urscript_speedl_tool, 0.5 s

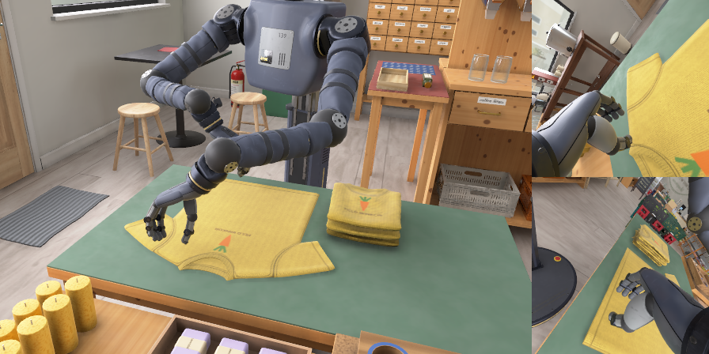R -75 532 1182, 0 100 0, 96 0 -28, 40, tips 15 19 124, 21 74 125, 4 74 125, -12 75 122, -27 77 109. L -185 531 815, -7 97 -24, 96 0 -29, 40, tips 15 -19 124, 21 -74 125, 4 -74 125, -12 -75 122, -28 -77 109. Base. Camera 583, 1 43 91, 100 -3 0

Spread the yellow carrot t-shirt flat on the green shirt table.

speedl(in_tool([0.001, 0.004, 0.046, -0.02, 0.00, 0.00]), a=5) # right
rq_move(150) # right
set_thumb([0.000, 0.000, 0.000]) # right
set_index([0.000, 0.000, 0.000]) # right
set_middle([0.000, 0.000, 0.000]) # right
set_ring([0.000, 0.000, 0.000]) # right
set_little([0.000, 0.000, 0.000]) # right
speedl(in_tool([0.010, 0.005, 0.045, 0.04, 0.21, -0.01]), a=5) # left
rq_move(149) # left
set_thumb([0.000, 0.000, 0.000]) # left
set_index([0.000, 0.000, 0.000]) # left
set_middle([0.000, 0.000, 0.000]) # left
set_ring([0.000, 0.000, 0.000]) # left
set_little([0.000, 0.000, 0.000]) # left
set_base([0.000, 0.000, 0.000])
